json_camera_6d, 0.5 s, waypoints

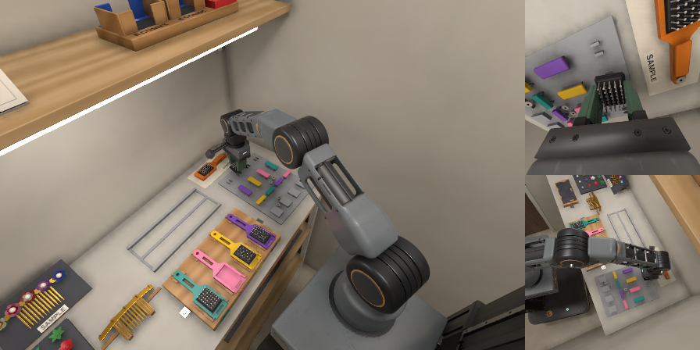R -94 -45 989, -1 68 74, -67 -55 50, 35. Base. Camera 759, 1 -68 -73
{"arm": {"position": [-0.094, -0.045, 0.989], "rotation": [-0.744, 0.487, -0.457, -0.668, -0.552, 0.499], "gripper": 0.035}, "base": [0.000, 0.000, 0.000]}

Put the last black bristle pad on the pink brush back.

{"arm": {"position": [-0.074, 0.062, 0.860], "rotation": [-0.970, 0.169, -0.174, -0.242, -0.714, 0.657], "gripper": 0.000}, "base": [0.000, 0.000, 0.000]}
